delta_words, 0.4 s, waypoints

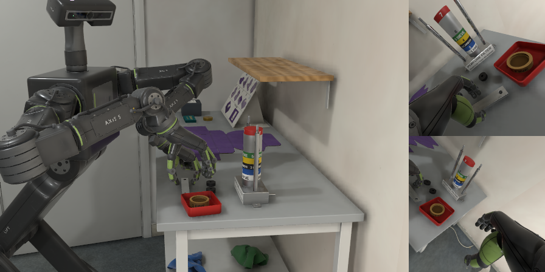R -37 387 1042, 1 100 0, 92 -1 39, 71, tips 15 4 124, 21 90 126, 4 90 125, -12 90 122, -27 90 109. L -62 527 1358, 5 100 1, -100 5 -8, 35, tips 15 -22 124, 23 -72 126, 6 -72 125, -10 -40 66, -21 -39 60. Base. Camera 558, 0 27 96, 100 0 0

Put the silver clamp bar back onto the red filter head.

R up 1 away 1 tipaway 0 close 1t500500500i500500500m500500500r500500500l500502500 L down 18 tipaway 0 close 11t500495500i500507500m500505500r500500501l500501500 B500500500
